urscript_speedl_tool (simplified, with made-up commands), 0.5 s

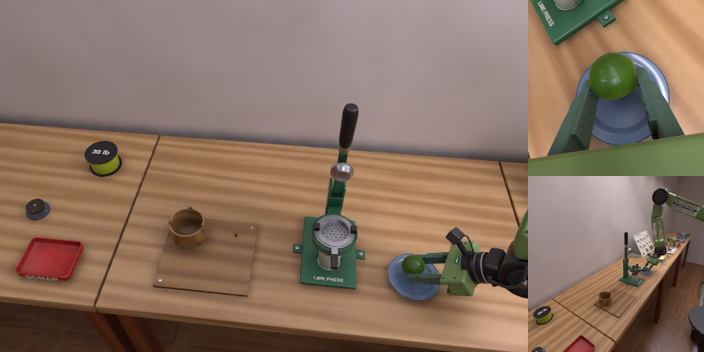R 335 918 524, -66 65 36, 48 0 88, 44. Base. Camera 953, 0 75 66, 100 1 0

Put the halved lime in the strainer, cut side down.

speedl(in_tool([-0.026, -0.004, 0.023, 0.00, -0.09, 0.00]), a=5)
rq_move(132)
set_base([0.000, 0.000, 0.000])
